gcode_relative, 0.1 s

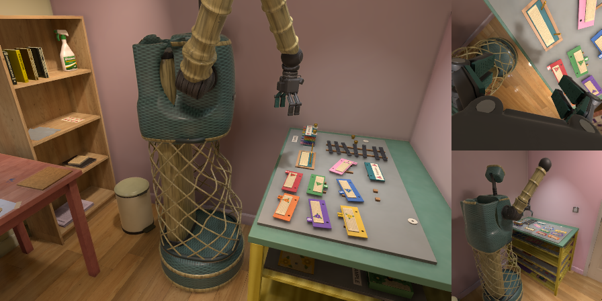R 460 -121 259, -1 0 -100, 52 -86 0, 112. Base. Camera 470 -1342 632, -20 88 -43, 97 23 0

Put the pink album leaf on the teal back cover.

G91 G1 X3.7 Y3.1 Z-1.1 A-0.1 B0.2 C-1.3 S111.9
